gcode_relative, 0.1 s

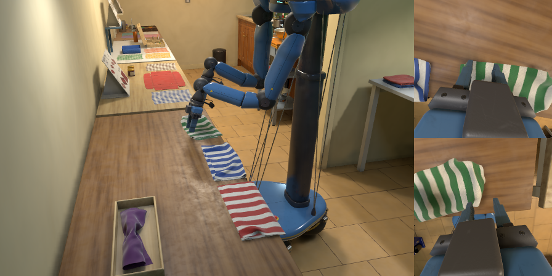R 439 -192 897, 30 2 -95, 6 -100 0, 46. L 536 47 848, 27 2 -96, 8 -100 0, 45. Base. Camera 775 1646 1540, -18 -89 -42, -98 21 -2

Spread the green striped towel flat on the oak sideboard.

T2 G91 G1 X1.3 Y-0.3 Z-5.2
